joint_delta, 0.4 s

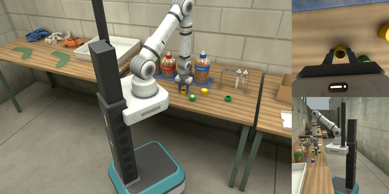R joints -11 46 136 0 -2 -23, 397 65 16, 1 0 -100, 56 -83 0, 44. Torso joints 530. Base. Camera -425 -978 966, 36 72 -60, 87 -49 -8

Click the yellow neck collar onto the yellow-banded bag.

R482385508497608521490 B500500500
